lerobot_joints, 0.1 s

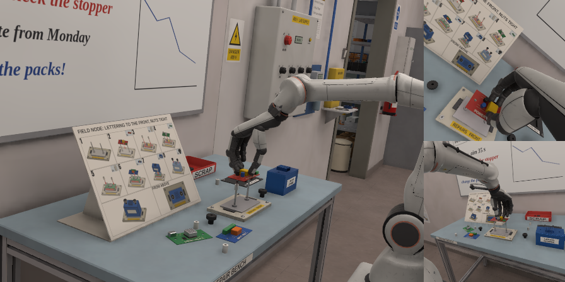R joints -3 -14 113 -16 55 -12, 545 46 131, -5 0 -100, 100 2 -5, 23, tips 21 49 175, 32 93 177, 6 93 175, -18 103 173, -39 106 155. Torso joints 358. Base. Camera -67 1358 513, 48 -85 -21, -85 -51 10
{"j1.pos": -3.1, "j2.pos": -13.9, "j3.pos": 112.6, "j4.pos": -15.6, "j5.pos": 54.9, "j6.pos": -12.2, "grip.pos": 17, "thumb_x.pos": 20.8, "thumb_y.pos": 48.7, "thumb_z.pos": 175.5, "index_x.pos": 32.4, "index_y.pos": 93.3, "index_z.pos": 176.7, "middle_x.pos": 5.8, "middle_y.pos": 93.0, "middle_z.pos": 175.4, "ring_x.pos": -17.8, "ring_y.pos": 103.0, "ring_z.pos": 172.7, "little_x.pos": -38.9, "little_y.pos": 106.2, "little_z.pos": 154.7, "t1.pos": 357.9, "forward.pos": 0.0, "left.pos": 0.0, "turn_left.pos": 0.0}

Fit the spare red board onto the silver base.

{"j1.pos": -3.2, "j2.pos": -13.9, "j3.pos": 113.3, "j4.pos": -15.4, "j5.pos": 53.9, "j6.pos": -11.8, "grip.pos": 6, "thumb_x.pos": 22.1, "thumb_y.pos": 61.1, "thumb_z.pos": 172.0, "index_x.pos": 32.1, "index_y.pos": 86.8, "index_z.pos": 175.2, "middle_x.pos": 5.2, "middle_y.pos": 87.9, "middle_z.pos": 173.1, "ring_x.pos": -18.1, "ring_y.pos": 102.7, "ring_z.pos": 172.6, "little_x.pos": -38.7, "little_y.pos": 105.8, "little_z.pos": 155.0, "t1.pos": 357.9, "forward.pos": 0.0, "left.pos": 0.0, "turn_left.pos": 0.0}
